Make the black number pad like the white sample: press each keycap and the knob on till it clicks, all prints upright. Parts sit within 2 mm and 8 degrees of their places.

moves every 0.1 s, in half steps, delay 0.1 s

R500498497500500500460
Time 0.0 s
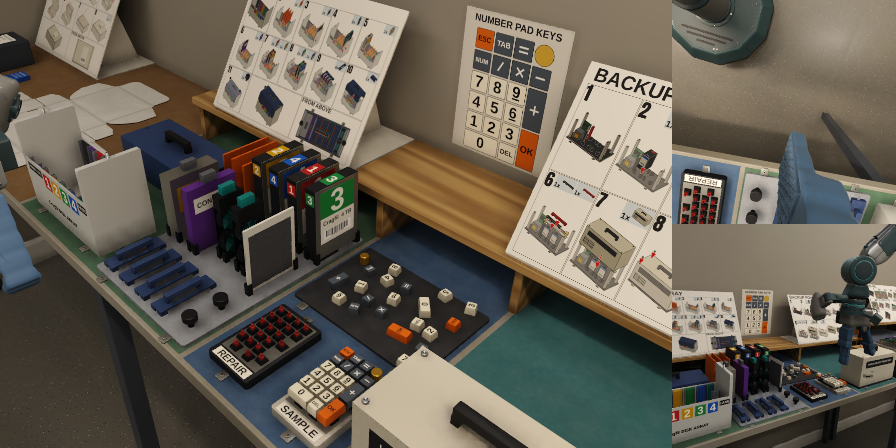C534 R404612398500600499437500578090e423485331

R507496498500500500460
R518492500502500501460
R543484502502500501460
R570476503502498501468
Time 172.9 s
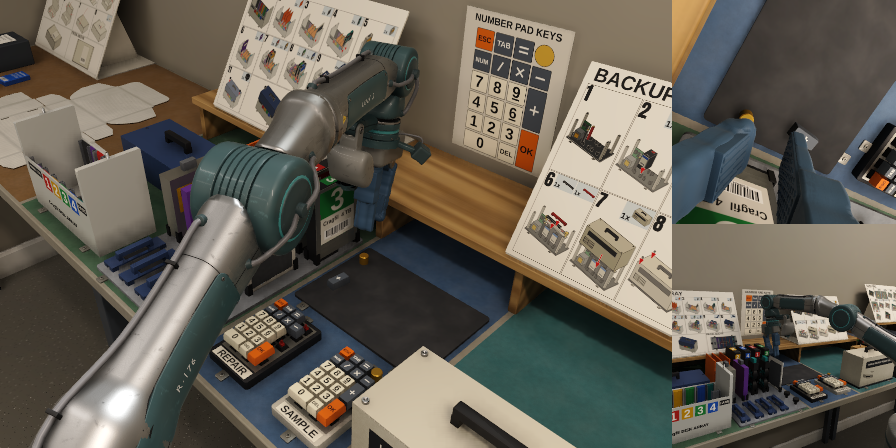C534 R512648467483597480437474427022e482594395

R491500502490604516500
R493496502493606518500
R494496503496606520500
R496494507500604521500
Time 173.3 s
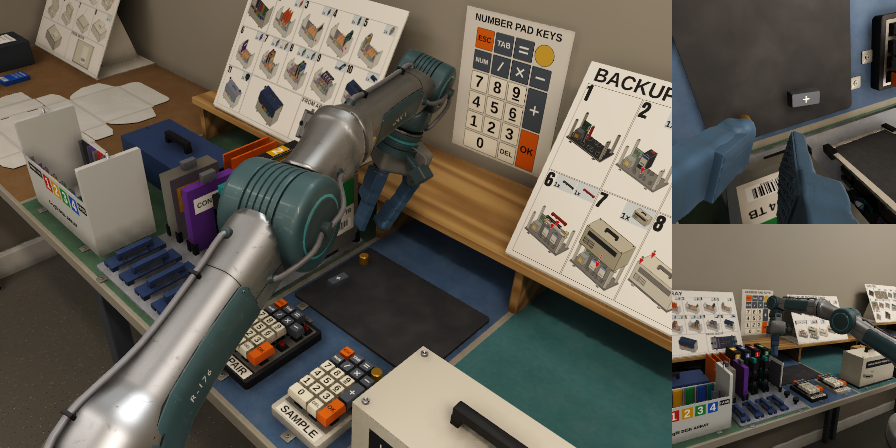C534 R511648469462592496408461490022e487590390

R499494510504604519500
R501494510507604516500
R502494508510600514500
R503494507510580511500
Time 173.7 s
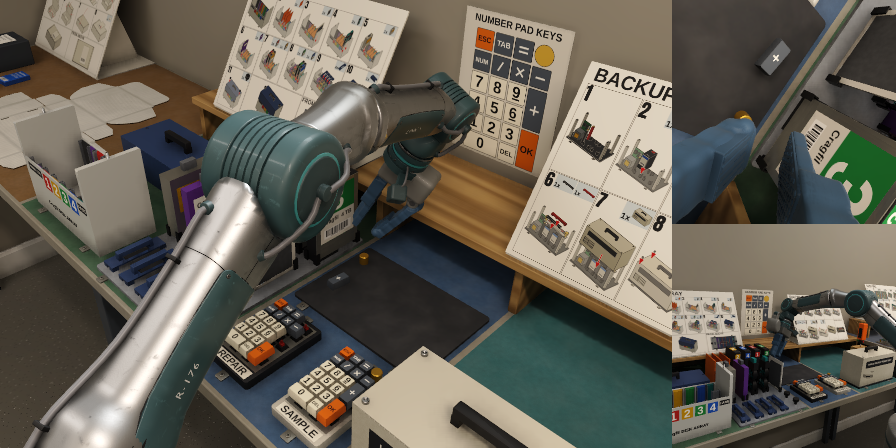C534 R511648471459587529429450550022e485570377

R503496505509558506500
R504498504506532503500
R501496501
R500498503
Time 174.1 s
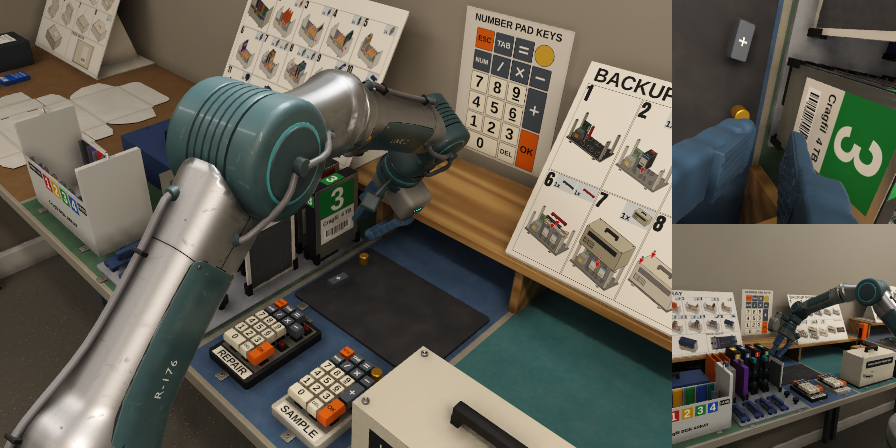C534 R511648473465584542447445565022e483563372

R499498502
R499496502
R499496502
R499496502
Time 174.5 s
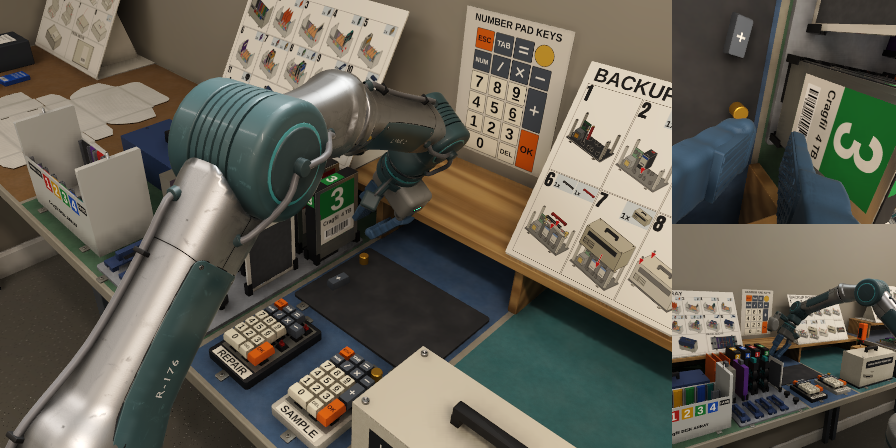C534 R511648474465584542447445565022e483564372

R500498503
hold
R500498500
R500496500
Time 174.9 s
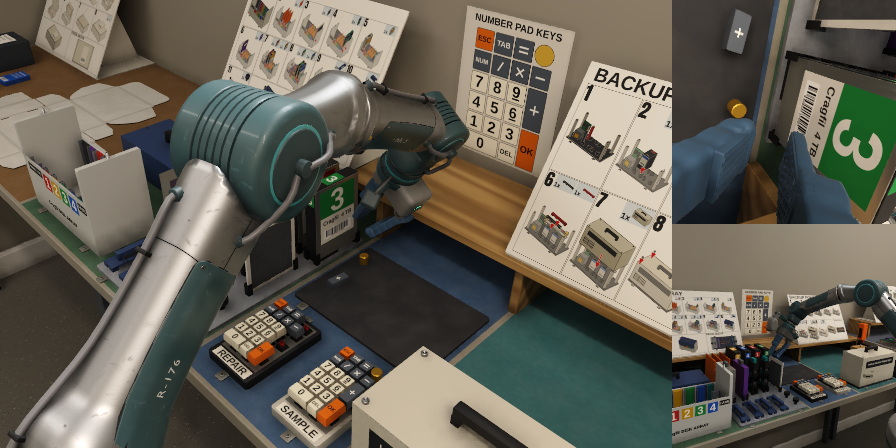C534 R511648475465584542447445565022e483564373

R499498502
R500512500
R498528499
R500550497
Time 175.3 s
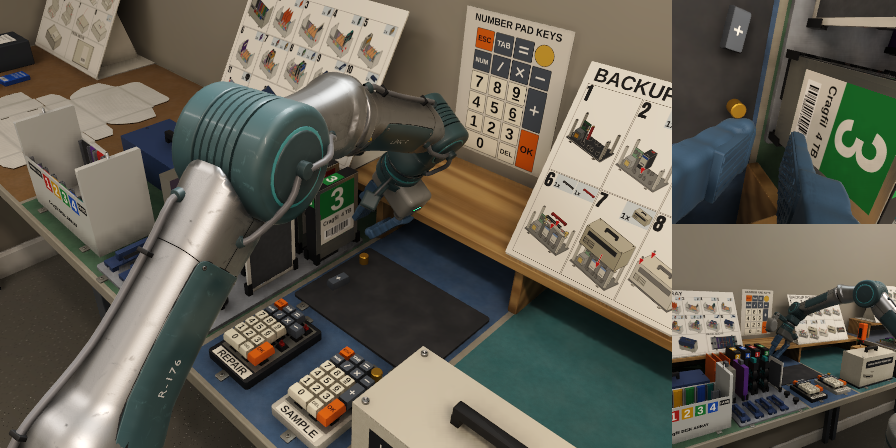C534 R511651475465584542447445565022e483566374

R500562497
R500558497
R500542497
R498520496
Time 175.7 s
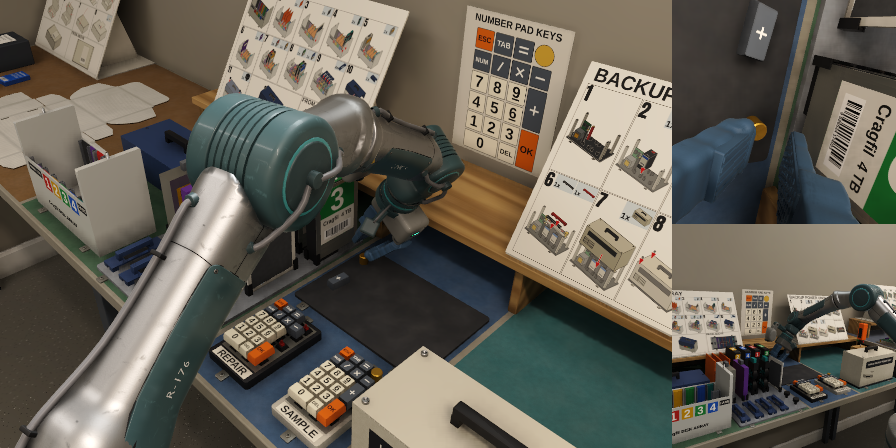C534 R511662475465584542447445565022e485569377

hold
R500496497
hold
R503498497500500500478
R506504492
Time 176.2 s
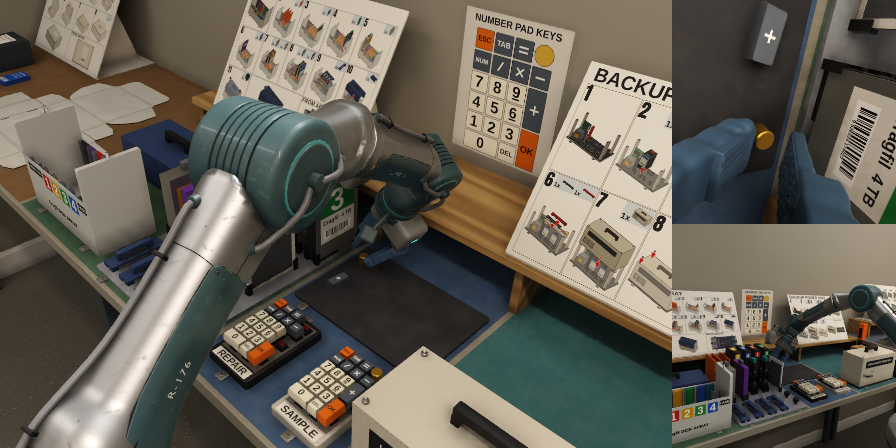C534 R511664475465584542447445565022e485570377

R509512489
R508514491
R502512494
R500508497
